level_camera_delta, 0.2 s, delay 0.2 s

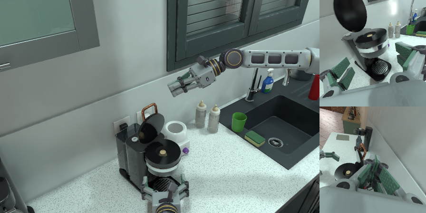R 47 504 808, -89 40 -23, -25 1 97, 0. L 7 721 570, -3 28 96, 100 -4 4, 112. Camera 1804, -1 58 81, 100 1 0

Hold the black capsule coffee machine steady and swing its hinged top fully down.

R491503497500498506500 L496522517509505505500
